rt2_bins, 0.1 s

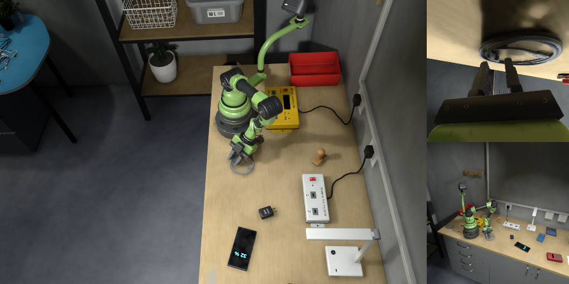R 144 -146 29, -9 -61 -79, 99 6 -16, 25. Camera 731 -630 1265, -47 32 -82, 67 74 -10

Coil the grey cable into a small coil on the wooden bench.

0 128 128 133 122 125 121 186
